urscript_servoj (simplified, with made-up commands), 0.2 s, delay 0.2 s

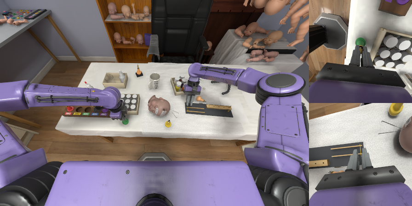R joints 101 33 52 76 -22 -104 65, 483 -232 65, -49 2 -87, 4 100 0, 14. L joints 121 52 44 131 -68 -74 3, 371 189 85, 0 0 -100, 100 0 0, 10. Torso joints 700. Base. Head 0 58. Camera 120 0 651, 53 0 -85, 0 -100 0
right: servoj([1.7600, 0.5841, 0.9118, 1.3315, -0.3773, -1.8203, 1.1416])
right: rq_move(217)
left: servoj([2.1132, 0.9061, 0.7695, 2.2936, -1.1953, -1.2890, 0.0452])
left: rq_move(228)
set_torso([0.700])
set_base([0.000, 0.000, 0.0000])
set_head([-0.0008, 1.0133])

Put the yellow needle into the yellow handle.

right: servoj([1.7152, 0.5718, 0.9108, 1.2647, -0.3636, -1.8094, 1.1442])
left: servoj([2.3746, 1.0173, 0.6838, 2.2883, -0.9580, -1.4241, 0.3867])
left: rq_move(254)
set_torso([0.699])
set_base([0.000, 0.000, 0.0002])
set_head([-0.0023, 1.0110])
